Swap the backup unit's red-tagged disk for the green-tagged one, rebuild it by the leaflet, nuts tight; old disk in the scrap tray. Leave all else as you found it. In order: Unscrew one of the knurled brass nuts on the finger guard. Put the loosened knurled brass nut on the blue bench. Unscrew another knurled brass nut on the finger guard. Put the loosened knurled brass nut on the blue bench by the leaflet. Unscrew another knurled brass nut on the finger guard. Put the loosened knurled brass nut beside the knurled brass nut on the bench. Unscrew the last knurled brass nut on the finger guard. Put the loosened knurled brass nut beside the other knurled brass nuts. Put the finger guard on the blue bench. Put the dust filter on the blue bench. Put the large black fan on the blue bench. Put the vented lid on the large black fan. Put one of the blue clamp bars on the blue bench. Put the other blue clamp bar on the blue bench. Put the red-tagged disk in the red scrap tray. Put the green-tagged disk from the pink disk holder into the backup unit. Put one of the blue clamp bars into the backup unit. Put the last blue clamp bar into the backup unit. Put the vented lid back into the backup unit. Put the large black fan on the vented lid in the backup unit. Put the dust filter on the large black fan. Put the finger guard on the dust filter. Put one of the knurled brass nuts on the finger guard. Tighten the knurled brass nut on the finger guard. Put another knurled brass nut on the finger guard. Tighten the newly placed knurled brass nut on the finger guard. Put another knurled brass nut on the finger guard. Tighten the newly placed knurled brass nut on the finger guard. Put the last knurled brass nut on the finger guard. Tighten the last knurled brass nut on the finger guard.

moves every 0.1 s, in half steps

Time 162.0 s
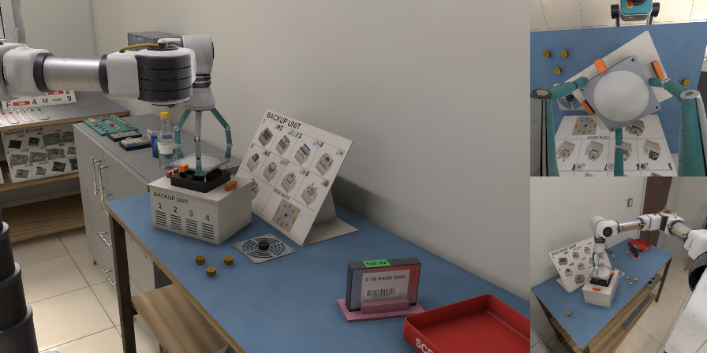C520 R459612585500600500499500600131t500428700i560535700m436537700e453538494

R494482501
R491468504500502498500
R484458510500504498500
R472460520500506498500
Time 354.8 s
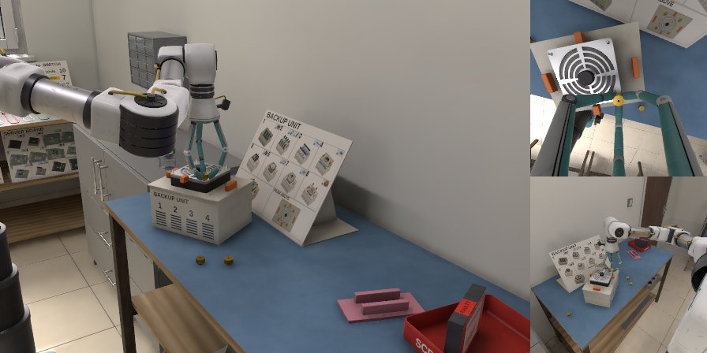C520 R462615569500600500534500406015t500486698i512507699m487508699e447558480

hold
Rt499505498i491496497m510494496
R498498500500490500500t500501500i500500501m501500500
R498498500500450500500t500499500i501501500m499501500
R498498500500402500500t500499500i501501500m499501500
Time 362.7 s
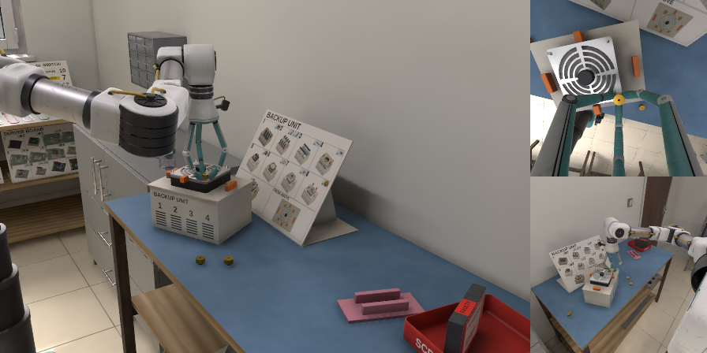C520 R462615568500600500533500406017t500485699i514507699m488507699e447558479

R498496500500424500500t500499500i501501500m499501500
R498496500500380500500t500499500i502501500m499501500
R496496501500354500500t500498500i503501500m499501500e500488494
R496498501500344500500t500498500m498501500
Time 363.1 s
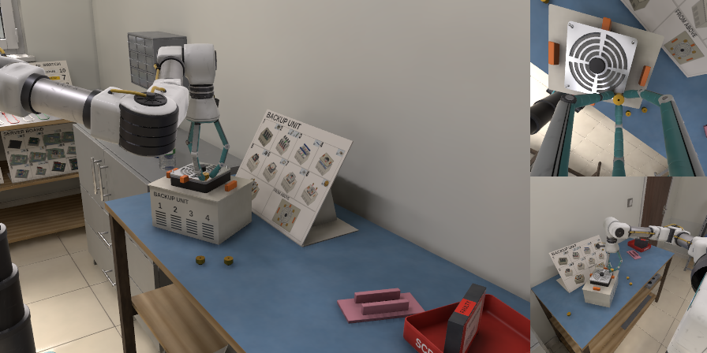C520 R462615568500600500576500436022t500483699i516509699m486509699e448558479

R496498501500342500500i500501500
R496498501500340500500t500498500i500501500m498501500
R496496499500340500500t500498500m498501500
R496496499500340500500e500488494
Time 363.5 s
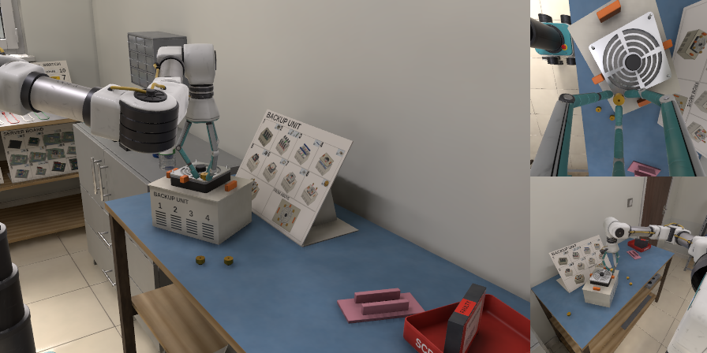C520 R462615568500600500600500508026t500481699i517510699m484510699e448556479

R496496501500340500500t500499500
R498496500500340498500i501501500m499500500
R496498501500340500500
R496498501500340500500
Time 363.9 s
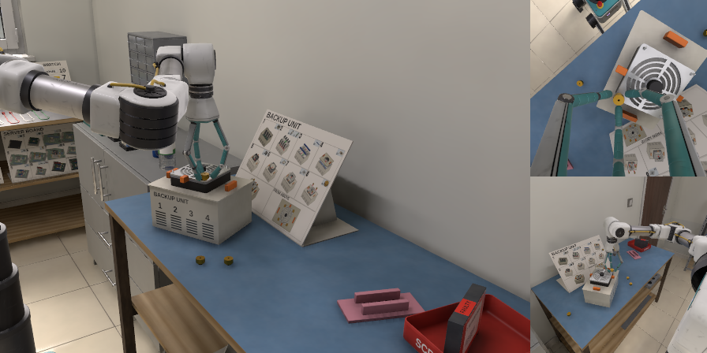C520 R462615568500600500556500583028t500479699i518510699m482510699e448555479

R496498501500340500500e500488494
R498496500500342498500
R498496500500342498500
R496496501500340498500
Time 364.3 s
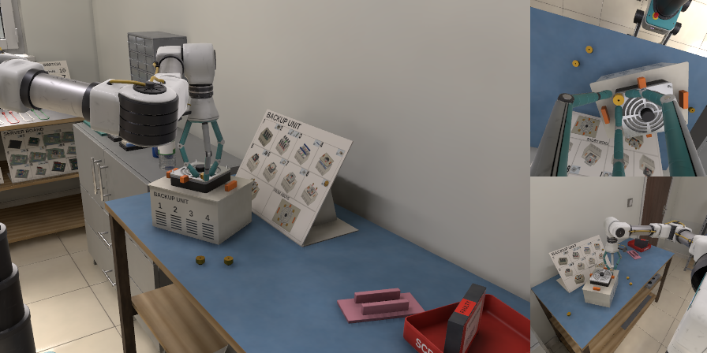C520 R462615568500600500460500592029t500479699i518511699m482510699e448553478

R496498501500340500500
R496498501500340500500
R498498500500340500500e500488492
R498498500500340498500
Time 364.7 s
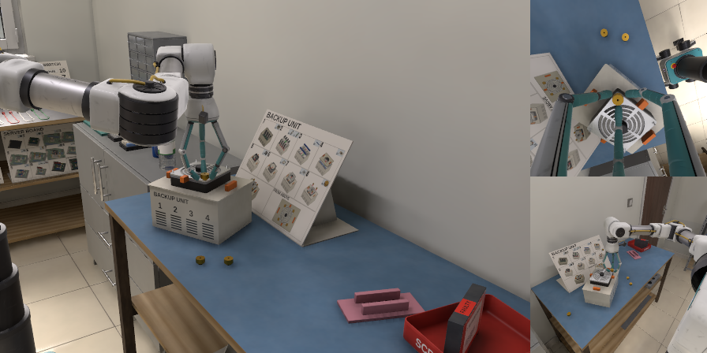C520 R462615568500600500403500525029t500479699i518511699m482510699e448552478

R498496500500340498500
R496498501500340498500
R496498501500340500500
R496498501500342500500
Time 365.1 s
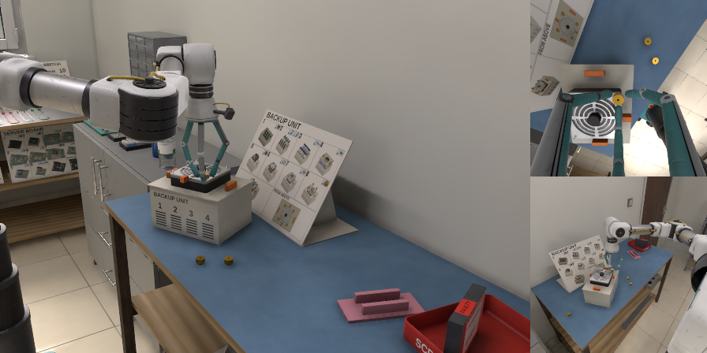C520 R462615568500600500420500440029t500479699i518511699m482510699e448551478

R496496501500342500500e500494498
R496496501500368500500
R498496500500414500500
R498498500
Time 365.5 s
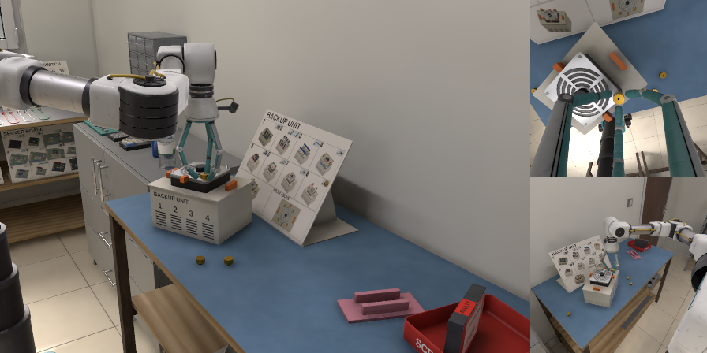C520 R462615568499600500484500401029t500479699i518511699m482510699e448550478

hold
hold
hold
Rt500502500i498499500m502499500
Rt500504500i496498500m504498500
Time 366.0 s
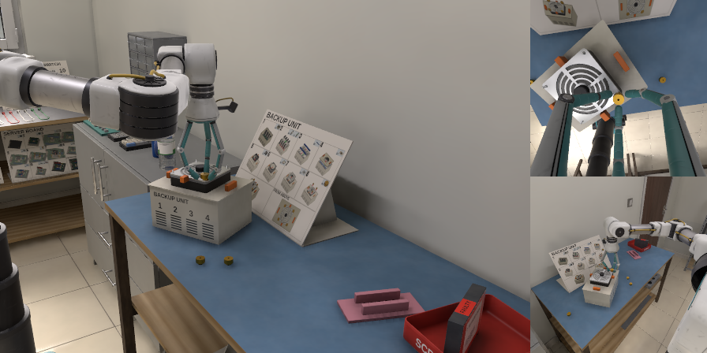C520 R462615568499600500489500401026t500481699i517510699m483510699e448550478

R496498501500502500500t500504500i496498500
R496498501500510500500t500504500i496498500m504498500
R496498501500552500500t500503499i496497499m504498499
R496498501500600500500t500508497i490493496m510494496
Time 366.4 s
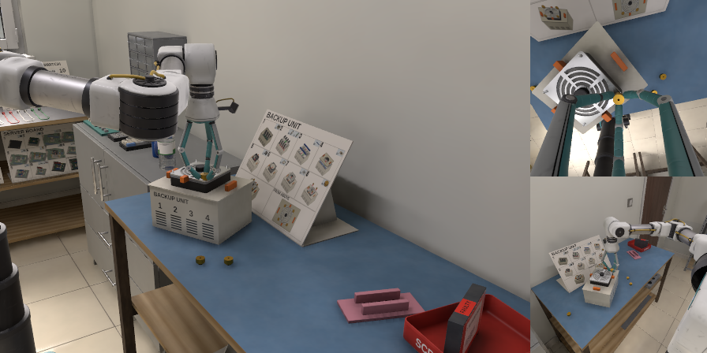C520 R462615568499600500475500403018t500484699i514508699m488508699e448550478

R496498501500636498500t500510496i487493495m512493495e499502494
R498496500500652498500t500509497m510492496
R498496500500658500500t500510497i486493495m511491496
R498496499500660500500t500512497i484492494m513490495
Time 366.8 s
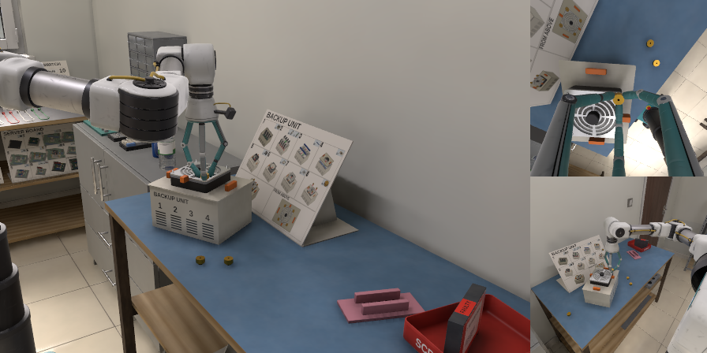C520 R462615569500600500411500454016t500485698i512507699m488508699e448551478

R498496499500660500500t500513496i483491493m515489493
R496496499500660500500e499502496
R496496501500660500500m516489493
R496496501500660500500i485490493
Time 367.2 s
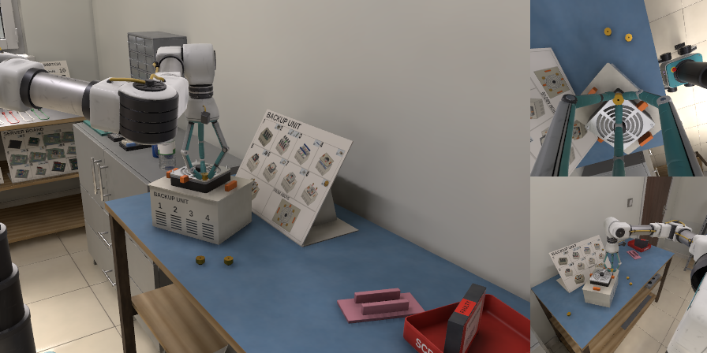C520 R462615568500600501405500530015t500485699i511508699m488507699e448552478

R496496499500660500500
R496496499500660500500
R496496499500660500500e498506500
R496496499500660500500
